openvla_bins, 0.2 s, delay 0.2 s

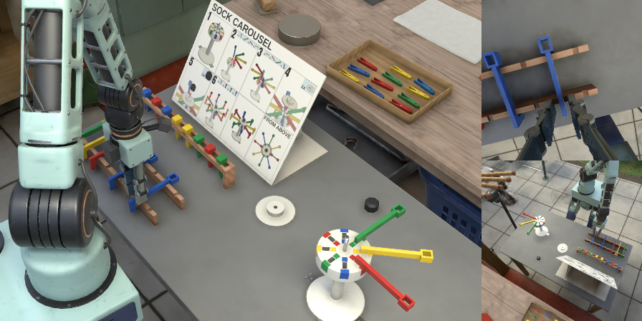R -230 67 1468, 0 71 70, 64 54 -55, 24. Base. Camera 1152, 0 -70 -71

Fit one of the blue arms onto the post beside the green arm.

128 129 128 128 128 128 44 128 128 128
